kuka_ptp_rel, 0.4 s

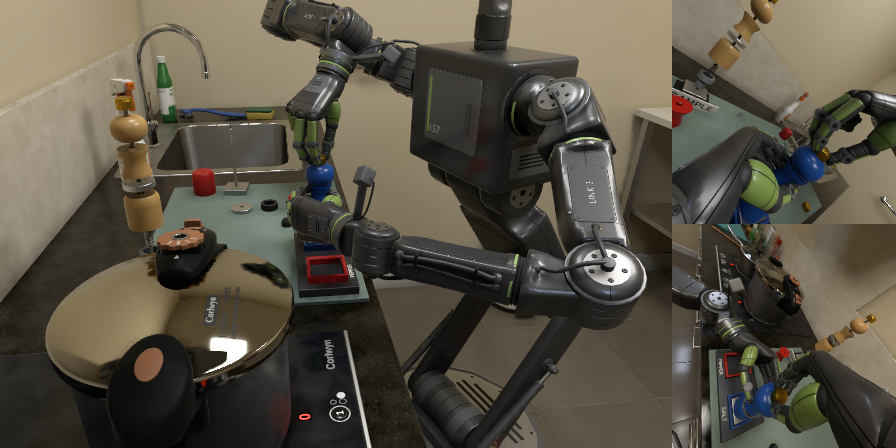R joints 115 27 -91 122 79 -76 74, 388 3 197, 0 -2 -100, 90 44 -1, 15, tips 16 31 124, 25 61 125, 6 61 125, -10 42 56, -22 42 51. L joints 46 49 -61 107 144 -34 5, 397 15 130, -51 -85 -8, -86 51 -1, 25, tips 15 -26 124, 21 -66 125, 3 -66 125, -13 -70 122, -28 -83 110. Torso joints 429. Base. Camera 747 791 487, -40 -80 -44, -89 45 0

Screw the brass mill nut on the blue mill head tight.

R: PTP_REL {A1 7.51, A2 -16.47, A3 -6.18, A4 -9.86, A5 10.22, A6 -20.77, A7 45.07}
R: GRIP(0.3)
R: SET_thumb({thumb_x 0.0, thumb_y 1.5, thumb_z -0.9})
L: PTP_REL {A1 -0.06, A2 -0.01, A3 -0.01, A4 0.01, A5 -0.01, A6 0.02, A7 -0.06}
L: GRIP(10.2)
